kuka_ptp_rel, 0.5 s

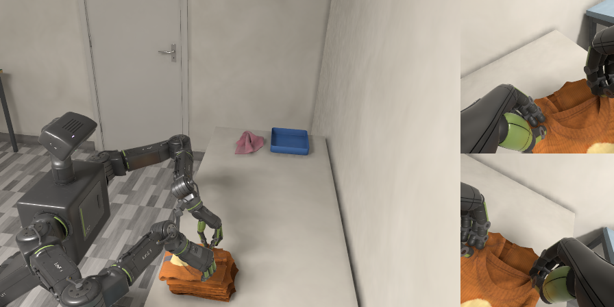R joints 98 44 -92 115 64 -68 81, 499 -92 894, -1 24 -97, 100 1 -1, 0, tips 16 48 120, 21 56 124, 4 57 124, -12 55 121, -28 56 109. L joints 99 33 -94 111 62 -71 91, 498 29 892, -1 -24 -97, -100 -1 1, 4, tips 15 -39 123, 21 -58 125, 4 -59 125, -12 -58 121, -28 -60 109. Torso joints 286. Base. Camera 671 -1021 1827, -9 88 -47, 99 12 4

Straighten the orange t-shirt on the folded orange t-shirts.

R: PTP_REL {A1 0.16, A2 0.16, A3 0.17, A4 -0.20, A5 0.39, A6 -0.03, A7 -0.45}
L: PTP_REL {A1 -0.13, A2 0.01, A3 0.13, A4 -1.29, A5 0.33, A6 0.53, A7 -1.26}
L: GRIP(27.0)
L: SET_thumb({thumb_x 0.6, thumb_y 6.5, thumb_z -0.2})
L: SET_index({index_x -0.3, index_y -6.7, index_z -0.3})
L: SET_middle({middle_x 0.0, middle_y -6.7, middle_z -0.2})
L: SET_ring({ring_x 0.0, ring_y -8.4, ring_z -0.1})
L: SET_little({little_x 0.0, little_y -8.6, little_z 0.0})
